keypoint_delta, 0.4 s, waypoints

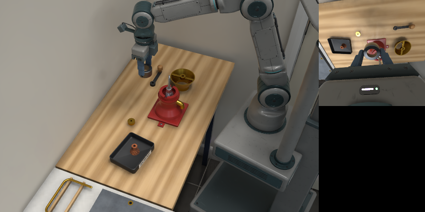R -49 961 1098, 0 100 0, 40 0 92, 50. Camera 1194, 0 73 69, 100 0 0

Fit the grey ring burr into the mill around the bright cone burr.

R578483495506500508498499490
